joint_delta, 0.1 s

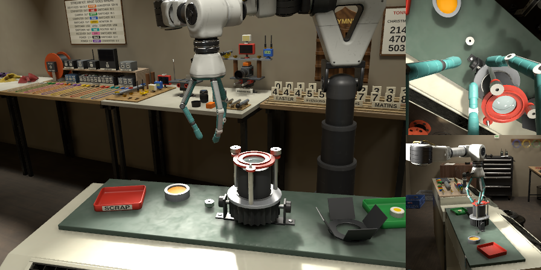R joints 75 75 -78 113 85 -90 -50, 492 -429 1062, 0 0 -100, 3 100 0, 42, tips 0 -27 200, 24 14 199, -24 14 200. Torso joints 497. Base. Camera 1385 -335 1364, -94 -12 -32, -11 99 -5

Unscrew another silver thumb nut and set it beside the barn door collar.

R519476508511511474879499i499500500m500501500 T499 B500500500
